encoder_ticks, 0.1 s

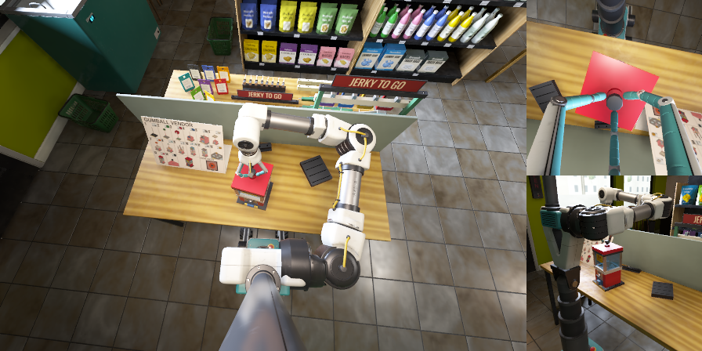R joints 98 18 -81 105 -82 100 -158, 383 57 329, 0 0 -100, 40 92 0, 38, tips 0 -25 199, 22 13 200, -22 13 200. Torso joints 366. Base. Camera 59 -3 1126, 36 1 -93, 3 -100 0
3159,2253,1130,3241,1119,3180,248,38,0,-25,199,22,13,200,-22,13,200,366,0,0,2048

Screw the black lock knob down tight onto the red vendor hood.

3159,2251,1130,3241,1119,3181,246,38,0,-25,199,23,13,200,-22,13,200,366,0,0,2048
